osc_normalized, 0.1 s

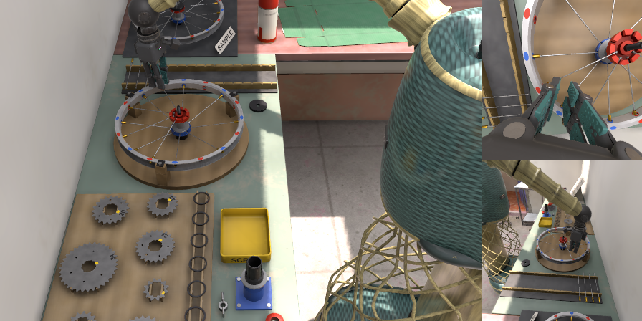R 854 -297 135, -7 2 -100, 18 98 1, 17. Base. Camera 375 948 1130, 12 -69 -72, -98 -18 0

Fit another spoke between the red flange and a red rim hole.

[0.053, -0.121, -0.025, -0.002, -0.015, -0.266, 0.70, 0.000, 0.000, 0.000]
